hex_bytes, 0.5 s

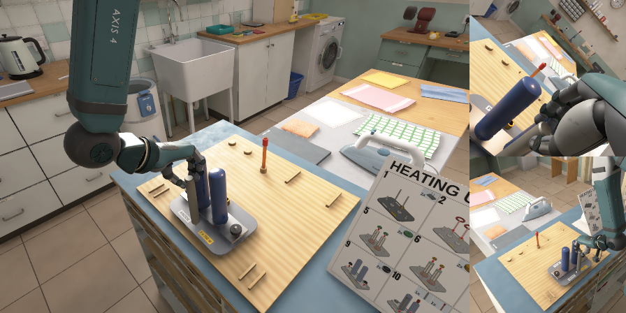R -113 394 444, 17 98 14, 71 -22 67, 15, tips 15 32 124, 24 60 126, 6 63 126. Base. Camera 592, -1 60 80, 100 2 0

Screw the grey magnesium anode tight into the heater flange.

84C80684D7D08007A8FEF800800800800800800800800800800800800
